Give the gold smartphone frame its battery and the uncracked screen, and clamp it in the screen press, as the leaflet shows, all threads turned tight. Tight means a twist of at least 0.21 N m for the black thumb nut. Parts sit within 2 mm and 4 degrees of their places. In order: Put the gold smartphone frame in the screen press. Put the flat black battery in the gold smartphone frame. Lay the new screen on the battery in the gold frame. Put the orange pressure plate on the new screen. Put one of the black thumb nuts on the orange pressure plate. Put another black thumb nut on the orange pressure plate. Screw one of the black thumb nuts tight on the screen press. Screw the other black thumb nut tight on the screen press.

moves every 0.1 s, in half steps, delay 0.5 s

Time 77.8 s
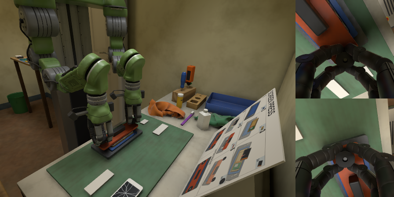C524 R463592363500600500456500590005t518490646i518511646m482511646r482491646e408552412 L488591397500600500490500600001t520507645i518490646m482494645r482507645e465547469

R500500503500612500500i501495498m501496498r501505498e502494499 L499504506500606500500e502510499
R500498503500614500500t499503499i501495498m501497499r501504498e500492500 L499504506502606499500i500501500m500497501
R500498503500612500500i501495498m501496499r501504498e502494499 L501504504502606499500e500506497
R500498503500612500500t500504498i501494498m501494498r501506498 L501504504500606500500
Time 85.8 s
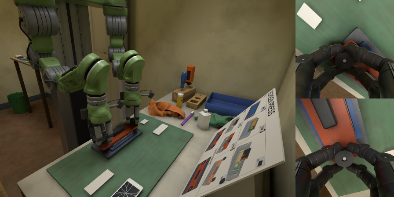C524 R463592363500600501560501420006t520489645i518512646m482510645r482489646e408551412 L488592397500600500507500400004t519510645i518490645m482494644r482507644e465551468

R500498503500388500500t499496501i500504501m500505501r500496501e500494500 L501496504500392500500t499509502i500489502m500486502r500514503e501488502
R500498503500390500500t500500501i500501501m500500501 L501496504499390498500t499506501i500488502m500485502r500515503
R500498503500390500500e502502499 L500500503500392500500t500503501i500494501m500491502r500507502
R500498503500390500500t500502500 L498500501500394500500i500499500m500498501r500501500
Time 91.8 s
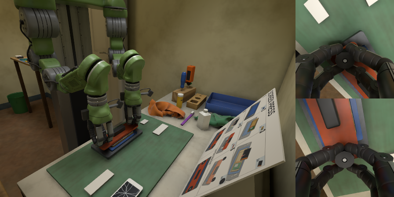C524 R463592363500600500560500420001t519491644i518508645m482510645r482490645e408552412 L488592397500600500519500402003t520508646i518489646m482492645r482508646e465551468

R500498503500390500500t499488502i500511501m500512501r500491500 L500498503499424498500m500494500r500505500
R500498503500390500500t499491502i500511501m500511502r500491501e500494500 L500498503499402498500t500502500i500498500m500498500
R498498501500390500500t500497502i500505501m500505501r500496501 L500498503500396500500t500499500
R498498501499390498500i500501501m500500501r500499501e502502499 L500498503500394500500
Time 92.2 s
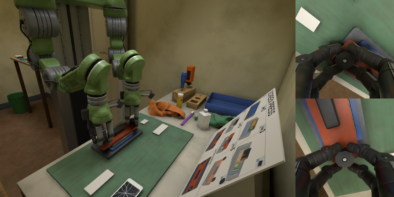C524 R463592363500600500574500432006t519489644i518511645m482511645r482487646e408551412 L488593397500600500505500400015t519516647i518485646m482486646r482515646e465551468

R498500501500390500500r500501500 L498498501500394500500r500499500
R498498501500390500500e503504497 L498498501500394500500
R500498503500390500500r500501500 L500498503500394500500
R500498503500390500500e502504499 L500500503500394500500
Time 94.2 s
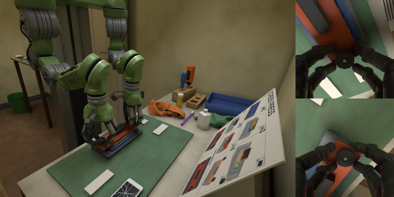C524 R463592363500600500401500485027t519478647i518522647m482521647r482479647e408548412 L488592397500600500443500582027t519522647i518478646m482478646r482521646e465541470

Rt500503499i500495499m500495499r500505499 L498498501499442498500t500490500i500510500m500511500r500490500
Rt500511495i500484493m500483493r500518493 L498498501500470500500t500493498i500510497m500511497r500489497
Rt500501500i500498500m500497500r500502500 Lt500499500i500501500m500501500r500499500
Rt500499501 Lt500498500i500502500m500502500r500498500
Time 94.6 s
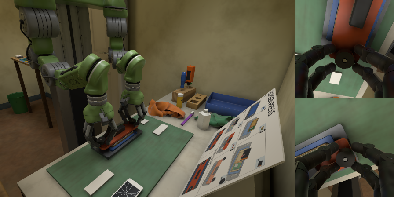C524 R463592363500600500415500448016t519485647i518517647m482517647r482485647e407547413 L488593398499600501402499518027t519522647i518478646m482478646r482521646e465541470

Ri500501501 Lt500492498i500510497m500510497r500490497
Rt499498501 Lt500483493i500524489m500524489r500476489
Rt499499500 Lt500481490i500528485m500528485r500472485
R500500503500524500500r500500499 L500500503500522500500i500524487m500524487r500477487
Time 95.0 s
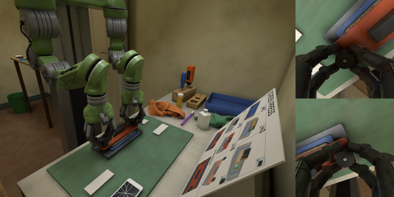C524 R463592363500600500415500448004t519491645i518511646m482511646r482490646e407547413 L488592397500600500402500480011t519514646i518487645m482487645r482512645e465541470

R500502503500568500500i500499500 L500498503500564500500t499484493i500522489m500522489r500479489
R500502503500600500500m500498499 L498498501500594500500t499486494i500520490m500519490r500480490
R500500503500610500500 L498500501500604500500
R500500503500610500500 L498500501498606501500t499486493i500522489m500520489r500479489
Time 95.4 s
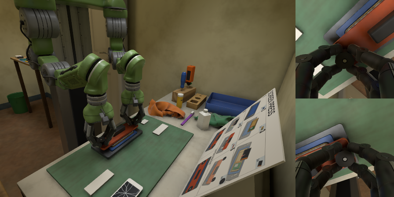C524 R463592363500600500415500448007t519489647i518512647m482512647r482488647e407547413 L488592397500600500402500480005t519511646i518489645m482490645r482509645e465541470

R500500503500610500500t500501500e503506497 L498500501498606501500
R500500503500612500500 L498500501500606500500t499487493i500520490m500518490r500481490
R500500503500612500500m500497499r500500501e502496499 L498500501500606500500t499488494i500518491m500516492r500483491
R500500503500610500500 L498500501500606500500t499489495i500517492m500515493r500485492
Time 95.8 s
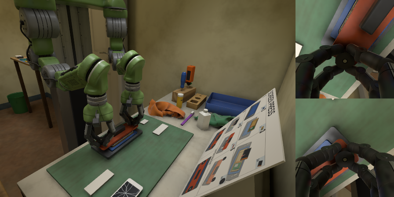C524 R463592363500600500400500497008t518487647i518512647m482512647r482489646e408551412 L488593398500600501404500529003t519509645i518490645m482492644r482507644e465544469

R500500503500610500500t501502499e502498499 L497500503500606500500t499490495i500516493r500485493
R500500503500610500500e502496499 L497500503500606500500m500514493e500510497
R500500503500612500500e502496499 L498500504500606500500i500515493r500486493e502500499
R500500503500612500500t500502499m500498499e503500497 L498500504500606500500t499491496m500513494e500496500
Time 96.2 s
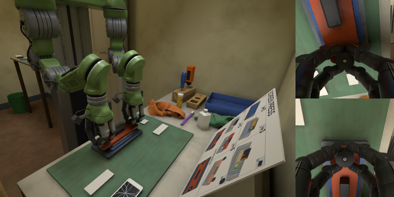C524 R463592363500600500423500563008t518487647i518511647m482512647r482488646e408552412 L488593397500600500444500583003t519509645i518490645m482492644r482507644e465547469

R500500503500610500500 L498500504500606500500i500514494r500487494
R500500503500610500500e502500499 L498500504500606500500i500515493
R500500503500612500500r500501500e502496499 L498500504500606500500m500513494e500508497
R500498503500612500500t499502499m500498499r500501499e502498499 L498500504502606499500e500498500
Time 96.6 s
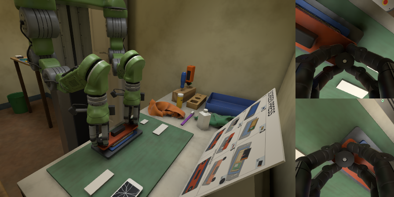C524 R463592363500600500503500600007t519488647i518511647m482511647r482488647e408552412 L488593397500600500528500596003t519509645i518490645m482492645r482508645e465550468

R500498503500612500500e500498500 L498500504502606499500t499492496i500514494m500512494r500487494
R500498503500586500500t499503499i500501500 L500500503500606500500i500513494e500506500
R500498503500544500500 L501500504500606500500t499492497m500511495
L501500504500598500500t499494497i500512495m500509496r500489495e501500502
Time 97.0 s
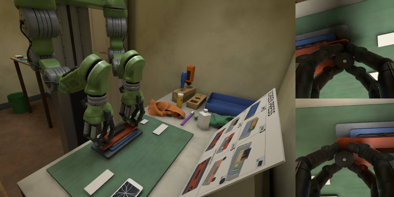C524 R463592363500600500575500566007t519488647i518511647m482511647r482488647e408552412 L488593397500600500587500549003t519510645i518490645m482492645r482508645e465551468

R500498503m500497499 L501500504500584500500t499495498i500511496m500508497
Ri500501500 L501500504500572500500t499495498i500513495
Rt500504499 L501500504500568500500t499494497i500514494m500509496r500486494e502504499
L501500504500568500500t499494497i500513495m500509496r500488495e501498502
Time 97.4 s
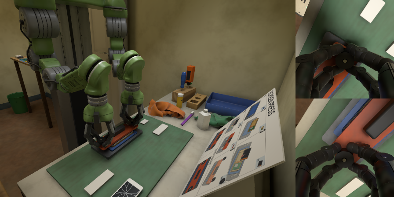C524 R463593363499600500600501504007t518488647i518511647m482512647r482489646e408552412 L488593397500600500596500473003t519509645i518490645m482492644r482509645e465552468

Rm500496499 L501500504499568498500i500512495m500507496r500489495
L503498503499568498500t498497499i500510496m500505498r500491497
Rr500500501 L501498502500568500500i500509497m500502499r500492497
L501498502500554500500i500509497m500501500
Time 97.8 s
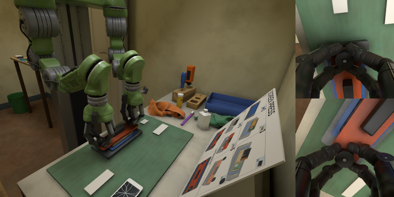C524 R463593363499600500600501502007t518488647i518511647m482512647r482489646e408552412 L488593397500600500569500428003t520509645i518489645m482493644r482509645e465552468

L501496502498528501500t498502501i500507498m500498501r500495498
Lt498504502i500506498m500496502r500496499
Li500504499m500494502r500497499
Rm500496499 Lt498505503m500493503r500498500
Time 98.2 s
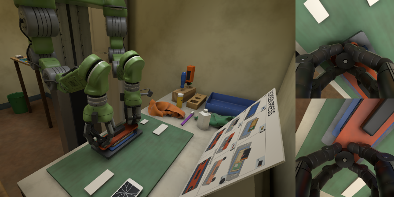C524 R463593363499600500600500502007t518488647i518512646m482512647r482489646e408552412 L488593398500600500520500402000t521504643i518489645m482498642r482508645e465553468

Rr500500499 Li500503500m500493503
L501498502t497506502i500502500m500493503r500499500
R500498503499514498500r500499499 L501498502500496500500m500492503
R500498503499536498500 L501498502500484500500i500502499
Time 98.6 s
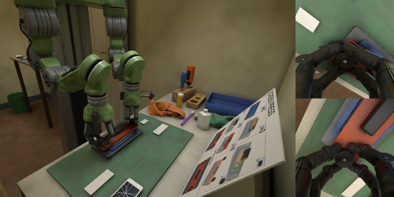C524 R463592363499600500600501502008t518488647i518512646m482512647r482489647e408552412 L488593397500600500502500400000t521503643i518489646m482499643r482509645e465554468

R500498503500554500500i500499500 L501498502500482500500t498506502r500501500
R500498503500560500500m500495498 L501498502500490500500
R500498503500560500500r500499501e498490501 Le498482507
R500498503500558500500 L501498502499498498500t498505502i500501500m500493502
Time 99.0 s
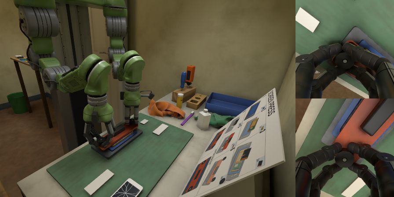C524 R463592363500600500600500501008t518488647i518512646m482512647r482489646e408552412 L488593397500600500503500400000t521504644i518488647m482498643r482509646e465554467

R500500503500560500500t500503498
R501500502500560500500m500495498
R500500503500546500500 L501498502500500500500
R500498503500522500500t500503499i500501501
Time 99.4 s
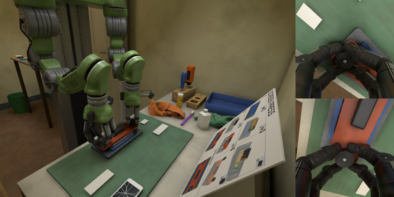C524 R463592363500600500595500469006t518489647i518511646m482512647r482489646e408554412 L488593397499600500512500401001t521506644i518488646m482496644r482509646e465553467

hold
hold
R500500503500486500500t500504498i500494498m500492497r500505498
R500500503500472500500t500511495i500483492m500482492r500517493
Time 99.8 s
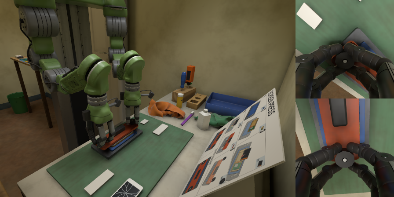C524 R463592363500600500573500432006t518488646i518511646m482512647r482489647e409554412 L488593397500600500512500401001t520506644i518488646m482496644r482509646e465552468

R500500503500478500500t500518491i500473485m500472485r500527485
Rt499519491i500472484m500472485r500528484
Rt499517491i500474485r500526485
R500496503500504500500t499512494i500477487m500477487r500524487
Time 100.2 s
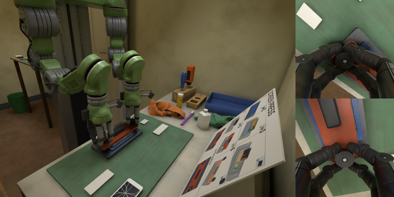C524 R463592363500600500566500425007t519488646i518511647m482512647r482489646e409554412 L488593397500600500512500401001t520506644i518488646m482496644r482510646e465552468

R500496503500522500500t499510496i500480490m500480490r500521490
R498496504500544500500t499508496i500482491m500482491r500518491
R498496504500554500500t499507497i500484493m500484493r500516493
R500498503500556500500t498505498i500488495m500487495r500512495 Le501492502
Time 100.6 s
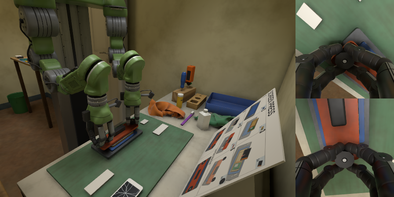C524 R463593363500600500575500434000t520494644i518508645m482508646r482492645e408554412 L488593397500600500512500401002t520506644i518488647m482495644r482510646e465552468

R500498503500558500500t499503499i500491496m500490496r500509496
R500498503500554500500t499502499i500494497m500492497r500507497
R500498503500534500500t499501499i500496498m500494497r500504498
R501498504500514500500t499501500i500498499m500496498r500503499
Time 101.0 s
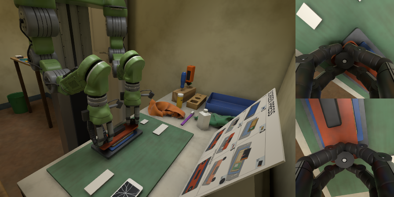C524 R463593363500600500560500420000t520494644i518507645m482508646r482493645e409555411 L488593397500600500512500401003t520507645i518488647m482495644r482510646e465552468

Rt499500500i500499499r500502499
Rt499501500i500498499
Ri500498499m500495499
R500498503
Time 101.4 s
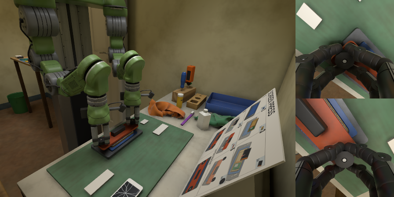C524 R463593363500600501526501403000t520493645i518507646m482509646r482493646e409557411 L488593397500600500513500401003t520507645i518488647m482495644r482510646e465551468

Rt499500500m500496499 L500500503500498500500
R500498503498494501500t499497500i500502500m500499499r500498500 L500500503500484500500
R500498503498484501500t499491501i500509501m500506500r500491501 L501498504500470500500
R500498503500478500500t499487501i500513501m500511500r500487501e497490503 L501500504500476500500e501498502
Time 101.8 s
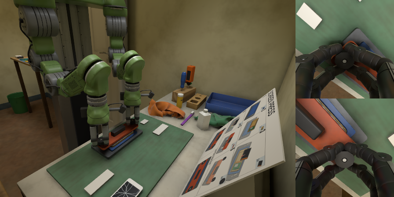C524 R463593363500600501523501403000t519492646i518507646m482510646r482492646e409557411 L488593397500600500513500401003t520507645i518488647m482495644r482510646e465551468

R501498504500470500500t499486502i500514501m500512501r500487501 L500500503
R500498503500440500500i500512500m500510500r500488500
R500498503499408498500t500497500i500507500m500504500r500495500 Lt499500501i500501500m500498502r500499501
R498500501499394498500t500500499i500503500m500501500r500499500
R500500503500392500500t500501500i500499500 Lt499502501m500496502r500501501
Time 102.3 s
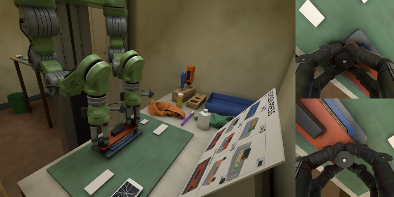C524 R463593363499600500531500405005t519489645i518510646m482511646r482490646e409556411 L488593397500600500526500404004t519509646i518489646m482493644r482510646e465550468

R500498503500392500500t500502500m500498500r500502500
R501498504500392500500t500507498i500490497m500489497r500510497 Lt499500500m500498501r500499500
R500500503500392500500t500500501i500499500m500499500r500501500 Lt499502500i500501499m500496501r500501500
R500498503500392500500t500498500m500502500
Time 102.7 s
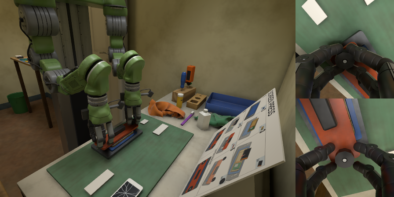C524 R463593363500600500566500425029t518477647i518523646m482522647r482477646e409554412 L488593397500600500528500404004t519509646i518489646m482493645r482509646e465550468

R498498501500390500500t500496501
R498498501500396500500t500503500i500499501m500498501r500502501e500496500
R500498503500424500500i500496500r500504500
R501498502498456501500t500505500i500496500r500505500
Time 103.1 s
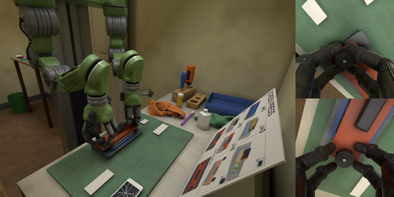C524 R463593363500600500600500505021t518482646i518519645m482517646r482482645e407550413 L488593397500600500528500404004t519509646i518489647m482493645r482509646e465550468

R501498502498482501500t500505500i500495500m500495500r500505500
R498500501t500505500i500496500m500494500r500505500
R498500501500500500500t500505500i500496500m500494500r500505500
Rt500504500i500495500r500504500
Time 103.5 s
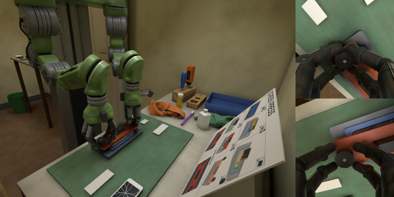C524 R463593363500600500569500573024t518480647i518520646m482519647r482481647e407548413 L488593397500600500528500404004t519509646i518489646m482493645r482509646e465551468

Rt500501500r500503500 Lt499499501i500501500m500498502r500499500
R500500503t500509496i500488495m500487494r500513494
Rt500517491i500477488m500475487r500524487 Lt499501501m500496502r500501500
R500500503500504500500t500520489i500474485m500472484r500528484 L500500503
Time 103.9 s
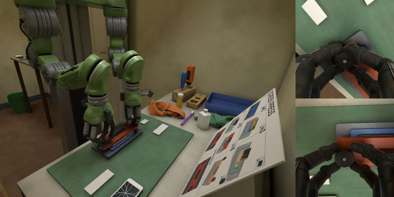C524 R463593363500600500559500581014t518486647i518516646m482515647r482486647e407547413 L488593397500600500528500404004t519509646i518489646m482493645r482509646e465551468

R500496503500524500500t500516491i500477487m500475486r500525486
R500496503499548498500t499516491i500476486m500475485r500526485
R500496503499560498500t499517491m500474485r500526485
R498496501500562500500t499518490i500476486m500472483r500526484
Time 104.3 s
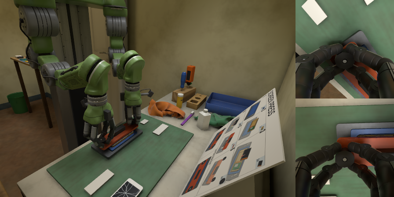C524 R463593363500600500559500581008t519488647i518512647m482511647r482489647e407547413 L488593397500600500528500404004t519509646i518489647m482493645r482509646e465551468

R498494501500562500500t499516492m500473484
R498494501500562500500i500480489m500475486r500523487
R500494503500564500500t498513494i500481490m500477488r500521488
R498494501500560500500t498511495i500483491m500480489r500519490
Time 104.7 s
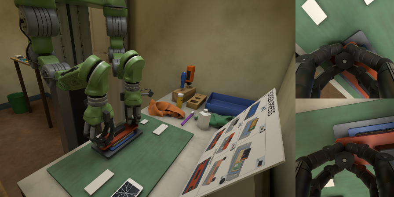C524 R463593363500600500572500570000t520491645i518508644m482508645r482492645e407549413 L488593397500600500528500404004t519509646i518489647m482493645r482509646e465551468

R500494503500538500500t498509496i500485493m500482491r500517492
Rt498507497i500489495m500486493r500513494
R500496503500504500500t498505498i500494497m500490495r500508496
Rt499503499i500496498m500493497r500506497
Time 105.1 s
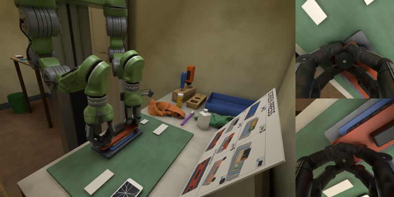C524 R463593363500600500595500532000t520496643i518505643m482506644r482495644e408552412 L488593397500600500528500404004t519509646i518489647m482493645r482509646e465551468

Rt499501499i500499499m500495498r500503498
Rt499500500i500501500m500497499r500501499
R500496503500506500500t499499501i500502501m500499500r500499500
R500496503500528500500i500502501e502492499
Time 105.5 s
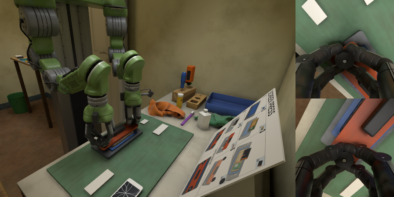C524 R463593363500600500600500505000t520494645i518505644m482506645r482495645e408553412 L488593397500600500528500404004t519509646i518489647m482493645r482509646e465551468

R498496501500554500500t499499501i500503501m500499500
R498498501500566500500t499498500i500505501m500501500r500497501
R500498503500564500500t499499500
R500498503500542500500
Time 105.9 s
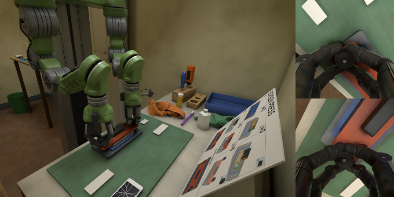C524 R463593363500600500600500504000t520493645i518506645m482508646r482494645e408553412 L488593397500600500528500404004t519509646i518489647m482493645r482509646e465551468

R500496503500518500500i500505502m500498500r500497501
Rt499503499i500502500m500494498r500500499e497484505
Rt499504499i500501500m500493498r500501499e497484505
Rt499503499m500494498r500500499
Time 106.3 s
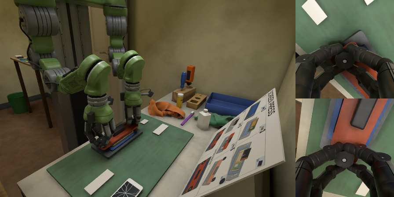C524 R463593363500600500593500464000t519491646i518505644m482510646r482495645e409554412 L488593397500600500528500404004t519509646i518489647m482493645r482510646e465550468

Ri500502501m500495499r500499500
Rt499501500i500503501m500496499 L500500503498498501500t499502500i500500499
R500496503500496500500t499499500i500506501m500499500r500495501 L500500503498492501500t499504500i500498499m500494501r500503500
R500496503500490500500t499493500i500511501m500505500r500490501 L500500503500486500500t499507501i500494500m500490502r500507501
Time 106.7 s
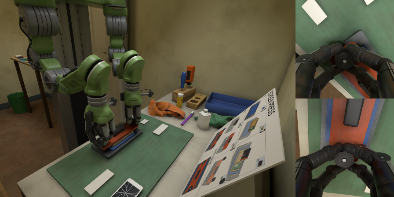C524 R463593363500600500591500458000t519491646i518504644m482510646r482496645e408554412 L488593397500600500528500404004t519509646i518489647m482493645r482509646e465550468

Rt499490501i500514502m500510501r500486502 Lt499509501i500492501m500488502r500510501
R500496503500500500500t499489501i500515502m500511501r500485502 L501498502500496500500t499509501i500493500m500489501r500510501
Rt500491501i500517503m500511501r500483502 Lt500507500i500496500m500492500r500508500
Rt500493501i500519504m500509501r500482503 L500500503t500505500m500494500r500504500
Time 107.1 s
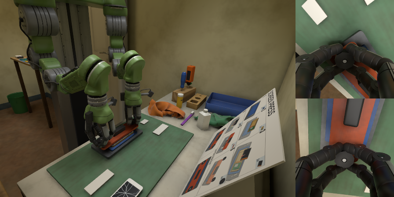C524 R463593363500600500592500460000t519491646i518505645m482509646r482495645e408553412 L488593397500600500530500405005t519510646i518489646m482493645r482509646e465550469

R498500504500502500500t500499501m500504501r500485502 Lm500499500r500501500
Rt500501500i500501500m500499500r500498500 Lt500501500i500502500m500501500r500499500
R498498501t500502500i500496500r500503500 L498498501t500492498i500511496m500511497r500489497
R498490501r500506500 L498488501t500484494i500521491m500521492r500479492
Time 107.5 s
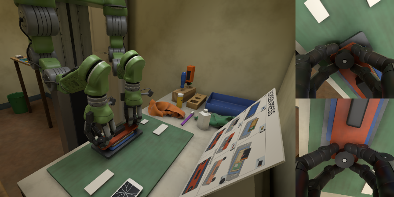C524 R463593363500600500593500464011t518482646i518510644m482516646r482491644e408552412 L488593397500600500534500406021t518518646i518482647m482482646r482518646e465550468

R498476501i500497500r500504500 L500476503t500479492i500527487m500527488r500473488
R498458501499500498500 L500458503499500498500t500505502i500491503m500492503r500508503
R498500504500500500500 L500498503500500500500t500510504i500488504m500486505r500510503
Lt499512504i500485504m500483505r500511503
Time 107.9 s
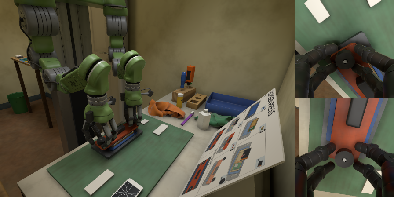C524 R463592363500600500593500463028t518479647i518523647m482521647r482475647e408552412 L488593398500600500534500406024t518522646i518481646m482480646r482520646e465550468

Lt500505502i500493502m500492502r500506501
Lt500499500i500499500m500499500r500501500
R500500500 Lt500498499i500502499r500498499
Rt500499500i500501500m500501500r500499500 Lt500500499i500501499m500501499r500500499
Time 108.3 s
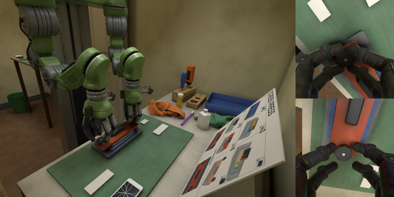C524 R463589363500600500593500463024t518480647i518520647m482520646r482480647e408550412 L488589397500600500534500406015t519516645i518485646m482486645r482515646e465548468

R498490501t500494500i500506500m500506500r500494500 L497492503t500507500i500495500m500495500r500506500
R500480503t500488500i500512500m500512500r500488500 L497482503t500512500i500489500m500489500r500512500
R498466501499500498500t500484500i500516500m500516500r500484500 L501466504499500498500t500516500i500484500m500484500r500516500
R497452497496500495500t500487500i500514500m500513500r500487500 L505450506497500497500t500512500i500487500m500487500r500513500
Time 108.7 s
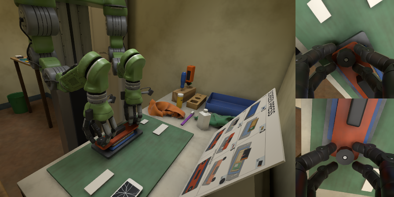C524 R463591363500600500593500463024t518480647i518520647m482520646r482480647e408551412 L488591398499600501534501406025t518520647i518479647m482479647r482521647e465549468

R493446482491500489500e490480500 L516444513491500489500
R488450463485500479500e484502500 L530448524485500479500m500496500e489488537
R485454453480500472500e489508499 L540454532481500471500e485504548
R483458452479500471500 L544456534480500470500
